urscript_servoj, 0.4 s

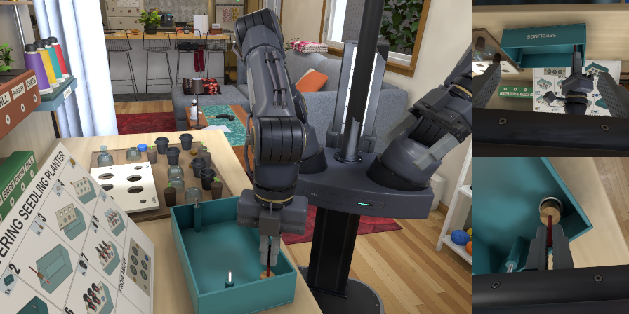R joints -13 49 0 71 -22 66 16, 574 -115 956, 0 0 -100, -11 99 0, 5. L joints -2 -3 8 118 23 47 -72, 386 88 1123, 28 -62 -73, 91 40 0, 110. Torso joints 528. Base. Camera 1045 -21 1364, -86 -29 -41, -33 94 2
servoj([-0.2197, 0.8526, 0.0022, 1.2449, -0.3772, 1.1453, 0.2814]) # right
rq_move(244) # right
servoj([-0.0416, -0.0446, 0.1378, 2.0554, 0.3961, 0.8185, -1.2560]) # left
rq_move(0) # left
set_torso([0.528])
set_base([0.000, 0.000, 0.0000])

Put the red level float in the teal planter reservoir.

servoj([-0.2163, 0.8595, -0.0002, 1.2353, -0.3792, 1.1475, 0.2770]) # right
rq_move(255) # right
servoj([-0.0415, -0.0435, 0.1376, 2.0545, 0.3970, 0.8190, -1.2565]) # left
set_base([0.000, 0.000, 0.0002])
